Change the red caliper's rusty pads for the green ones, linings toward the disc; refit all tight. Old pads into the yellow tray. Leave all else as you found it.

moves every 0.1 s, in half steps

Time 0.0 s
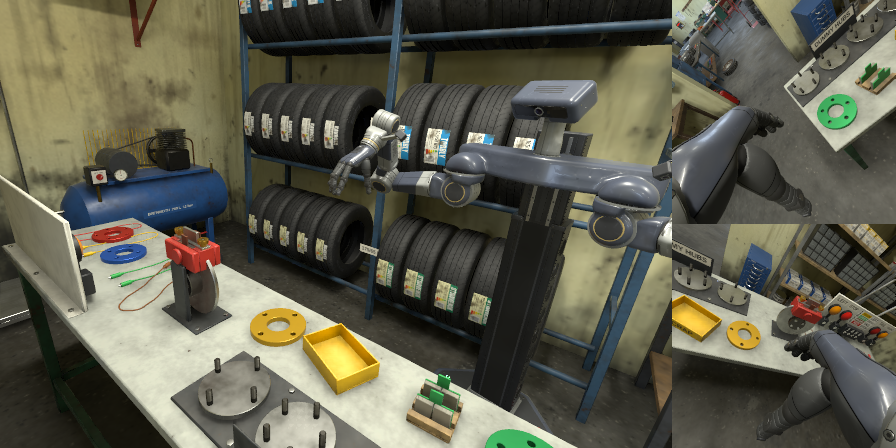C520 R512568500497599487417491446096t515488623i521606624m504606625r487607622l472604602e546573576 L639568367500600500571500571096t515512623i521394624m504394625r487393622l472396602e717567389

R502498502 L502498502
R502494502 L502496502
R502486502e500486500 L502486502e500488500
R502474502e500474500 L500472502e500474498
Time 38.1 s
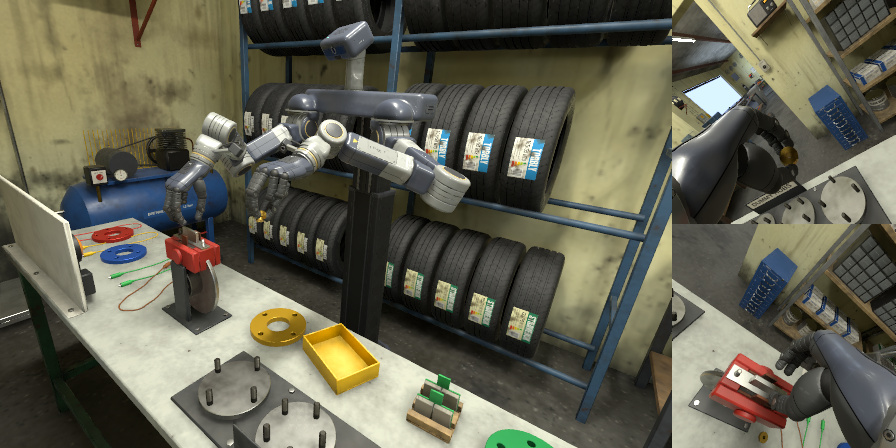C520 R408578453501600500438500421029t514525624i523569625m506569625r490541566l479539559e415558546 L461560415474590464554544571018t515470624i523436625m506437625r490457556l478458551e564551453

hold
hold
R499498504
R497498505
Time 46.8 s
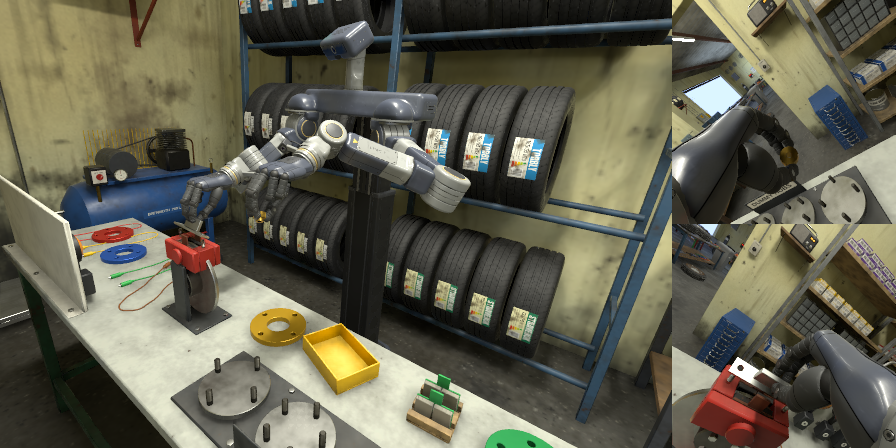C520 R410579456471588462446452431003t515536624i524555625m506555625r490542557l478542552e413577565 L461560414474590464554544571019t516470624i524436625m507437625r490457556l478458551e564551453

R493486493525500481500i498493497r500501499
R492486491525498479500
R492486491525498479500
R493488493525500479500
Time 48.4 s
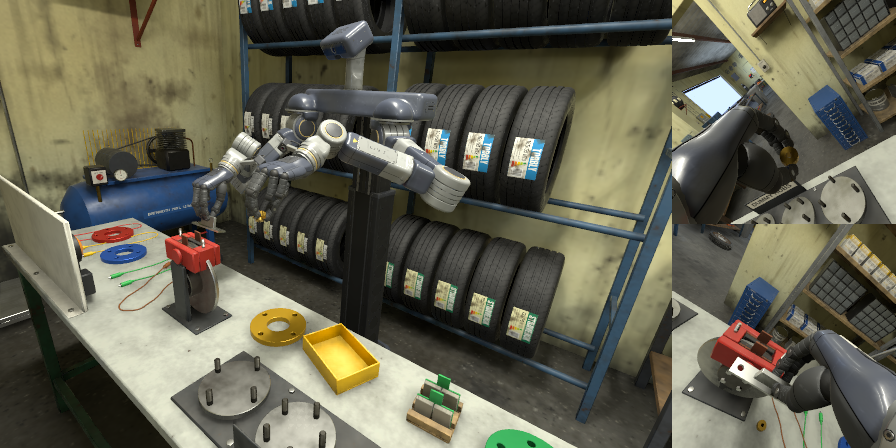C520 R412586477490596475440474424003t515537624i524555625m506555625r490542556l478542551e412580573 L461560415474590464554544571019t515470624i524436625m507437625r490457556l478458551e564551453

R514582558492500503500e546570588
R510586549e547554573
R509590541510500496500e544540553
R508592535519500491500e532526533
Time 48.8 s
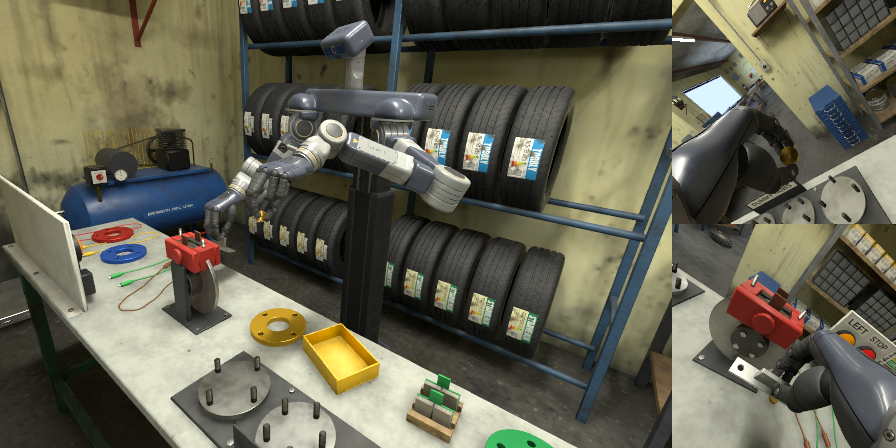C520 R415606487491597478440477423003t515536624i524555625m506555625r490542556l478542551e423593590 L461560414474590464554544571019t515470624i524436625m507437625r490457556l478458551e564551453

R505592528524500488500e514510512
R504592522530502487500e501502496
R500588514527502489500e500500490
R502580510519500493500e503502493
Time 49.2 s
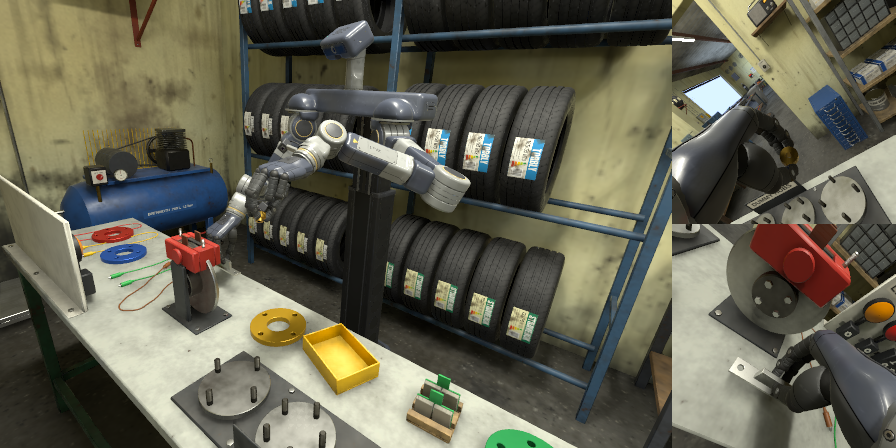C520 R415627492499600497438497421003t515537624i524555625m506555625r490542556l478542551e425595591 L461560414474590464554544571019t515470624i524436625m507437625r490457556l478458551e564551453

R503558508510500496500
R501534504
R500514502500500500500
hold
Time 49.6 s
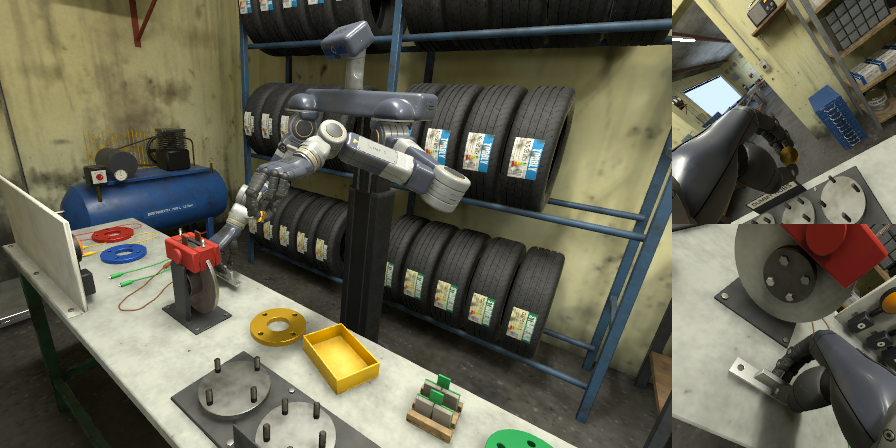C520 R416634492500600500438500421003t515537624i524555625m506555625r490542556l478542551e427596591 L461560414474590464554544571019t515470624i524436625m507437625r490457556l478458551e564551453

R500498502
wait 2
R499502504498498498500
R499508504494498499500
R499514504492498499500
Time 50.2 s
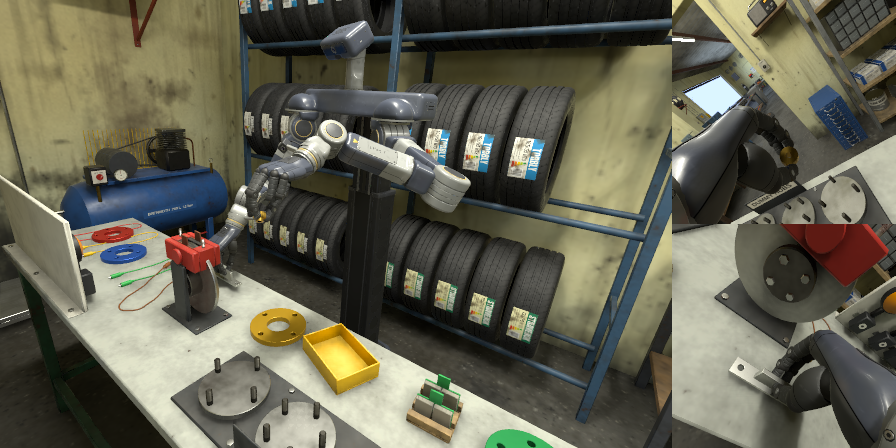C520 R415634492501600499439499421003t515537624i524555625m506555625r490542556l478542551e428597593 L461560414474590464554544571019t515470624i524436625m507437625r490457556l478458551e564551453

R499518504492496499500
R499516504
R501512504
R500506502
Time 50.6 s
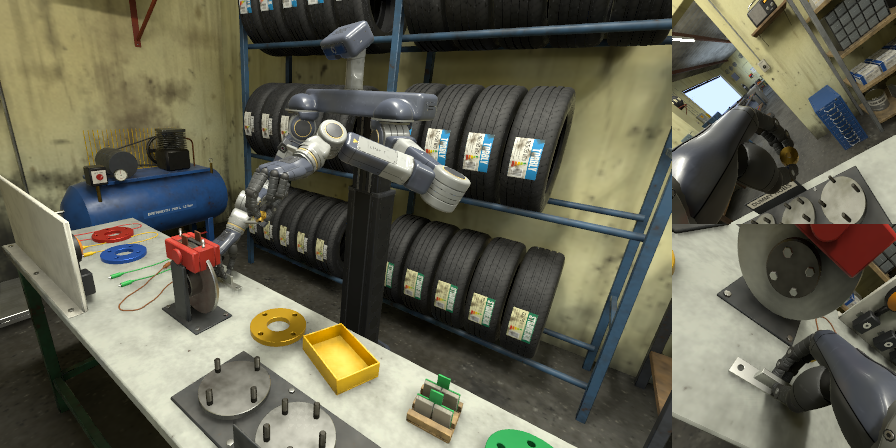C520 R415638493501600494440496420003t515537624i524555625m506555625r490542556l478542551e431599595 L461560414474590464554544571019t515470624i524436625m507437625r490457556l478458551e564551453

hold
hold
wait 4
R502500502
hold
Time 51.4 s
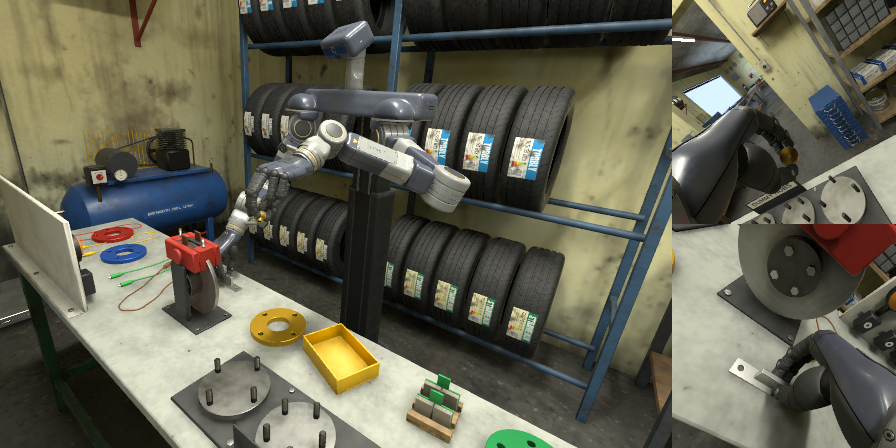C520 R415639492501600494440496420003t515537624i524555625m506555625r490542556l478542551e431599595 L461560414474590464554544571019t515470624i524436625m507437625r490457556l478458551e564551453

hold
R500498502
Rt501511497i499494498m500495498r500501500
R500498502500498498500t500504499i500498499m500498499r500501500
Rt500499500i500501500m500501500r500499500
Rt500498500i500502500m500502500r500499500 Lt500486496
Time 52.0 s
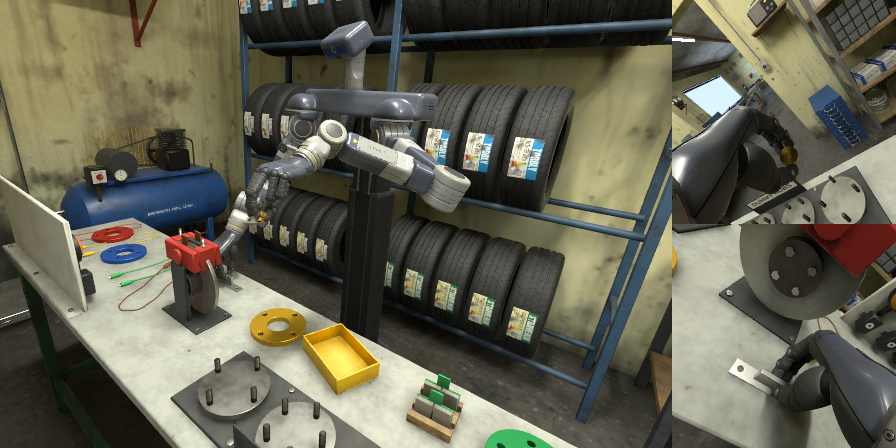C520 R415639492502600494441497419005t515535625i524556625m507555626r490543556l478542551e431598595 L461560414474590464554544571019t515470624i524436625m507437625r490457556l478458551e564551453

R499496504t500497500i500503500m500503500
R501486504t500496500i500504500m500504500
R500470502498502500500t500491500i500510500m500511500r500500503l500499501
R502444498492502501500t500494500r500499504l501498505e487492498
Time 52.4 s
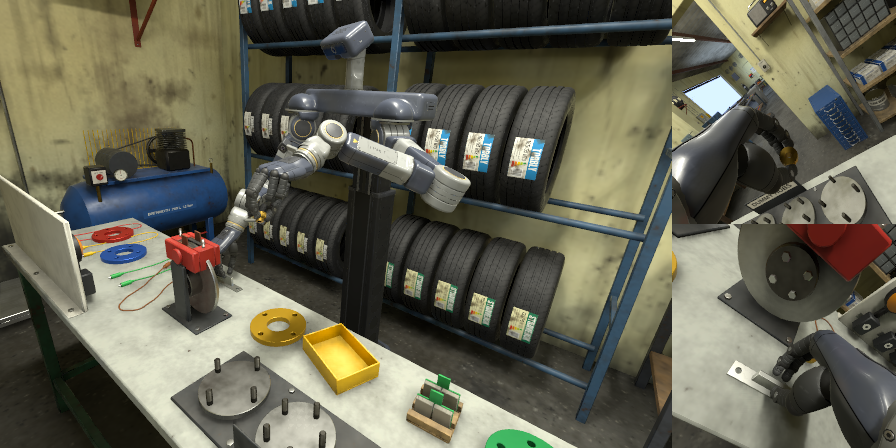C520 R415636492502600494441496420015t515530625i524561625m507561626r490542557l478541552e430598595 L461560414474590464554544571019t514470624i523436625m507437625r490457556l478458551e564551453

R503424495486502500500r500499507l500499504e488492500
R506414489476504504500l500499503e498500502
R509412482471504509500r500499504l500500502e506506501
R510412476472504513500r500500502e503502491
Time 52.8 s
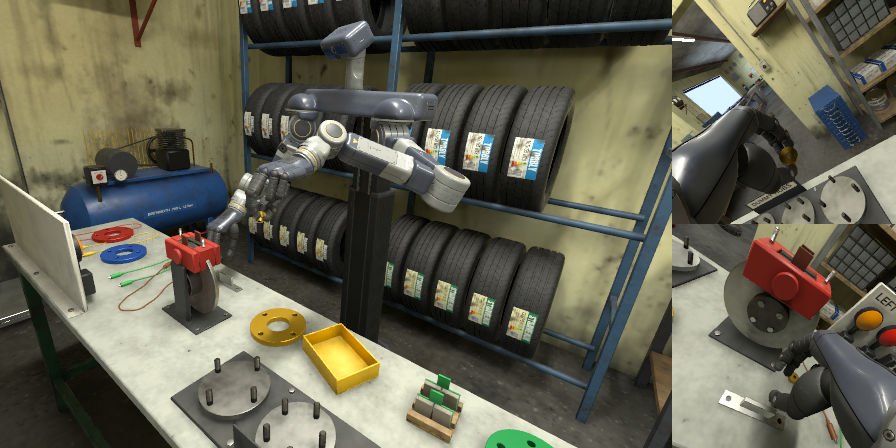C520 R416617489498597478439481423026t515527625i524567625m507568626r490541564l478540556e430598596 L461560414474590464554544571019t514470624i523436625m507437625r490457556l478458551e564551453

R509410468474506515500r500500502l500500502e488492476
R505410461483504509500e464476454 Lt503486496m499506498
R500414455492502501500l500500502e446460434
R497416448497500494500e440446423
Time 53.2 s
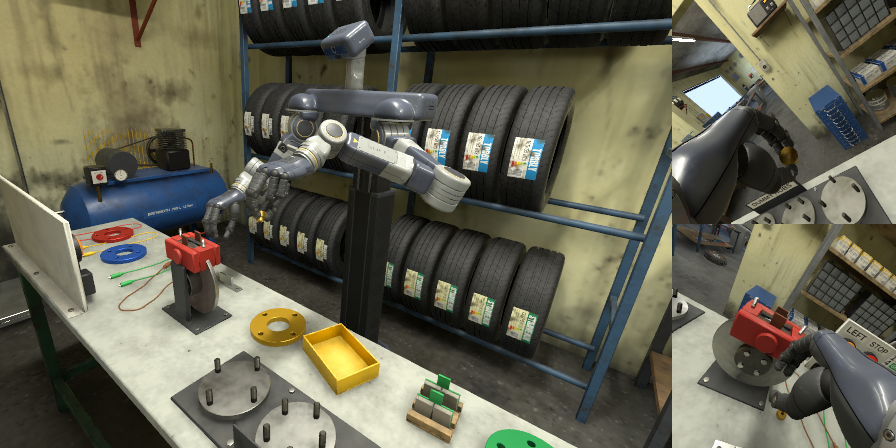C520 R417597479491593465439467428026t515527625i524567625m507568626r490541565l478540558e423593586 L461560414474590464554544571018t515470624i523436625m506437625r490457556l478458551e564551453

R492420443501498492500l501500501e445436418
R486428440505496483500l501499501
R479438439510494474500
R473452440511492470500
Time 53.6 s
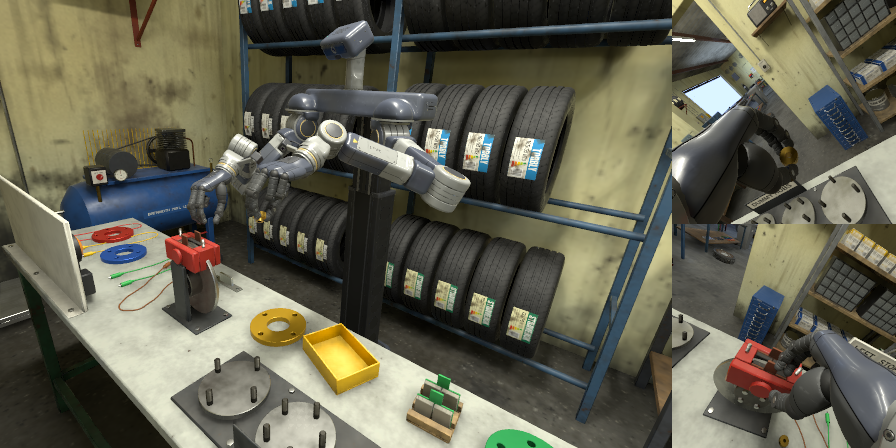C520 R414582465504595469437479425026t515527625i524567625m507568626r490541566l479539560e413578568 L461560414474590464554544571018t515470624i523436625m506437625r490457556l478458551e564551453

R466466443509492468500
R458486442507494470500
R452506445506494475500
R464518466502498486500
